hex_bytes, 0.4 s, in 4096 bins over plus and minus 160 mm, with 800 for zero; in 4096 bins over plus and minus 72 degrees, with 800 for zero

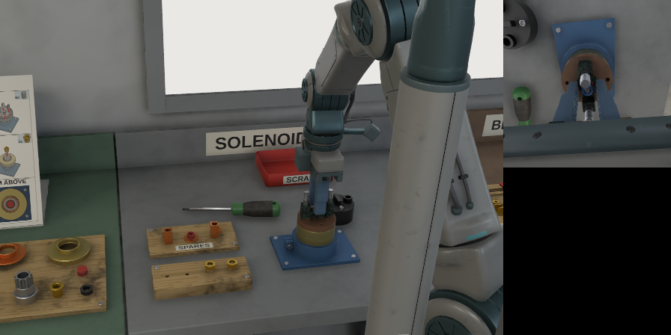R 137 623 1043, 0 100 0, 20 0 -98, 22. Base. Camera 730, 1 47 88, 100 -3 0

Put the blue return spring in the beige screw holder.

7FD7FE800800800800E99800800800
